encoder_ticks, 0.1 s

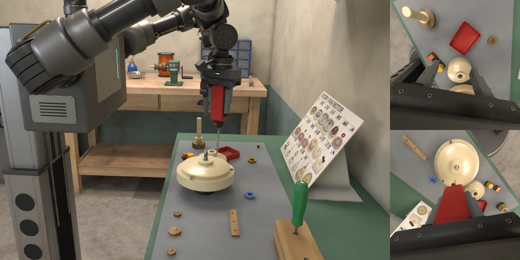R joints 123 -5 -109 96 -65 30 131, 461 29 282, -1 0 -100, -87 49 1, 42. L joints 115 36 -117 125 -69 10 58, 444 252 198, 0 0 -100, 89 -46 0, 66. Torso joints 751. Base. Camera 463 -956 539, -7 95 -32, 100 8 2
3442,1993,806,3139,1312,2394,3544,42,3360,2460,711,3465,1262,2162,2703,66,751,0,0,2048

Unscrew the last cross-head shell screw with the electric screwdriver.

3433,2006,760,3080,1315,2406,3465,30,3358,2460,711,3466,1263,2160,2703,66,751,0,0,2048
